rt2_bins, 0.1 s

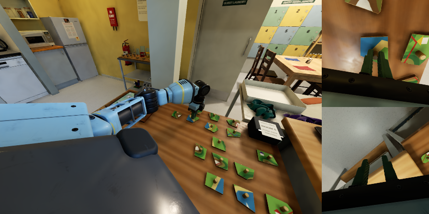R 384 -366 241, 0 0 -100, 0 100 0, 30. L 638 379 29, -1 0 -100, 98 22 -1, 12. Base. Head 56 38. Camera 166 71 513, 45 65 -61, 83 -56 0

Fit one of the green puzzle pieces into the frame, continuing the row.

0 128 128 128 128 128 128 186 128 128 128 128 128 128 255 128 128 128 128 128
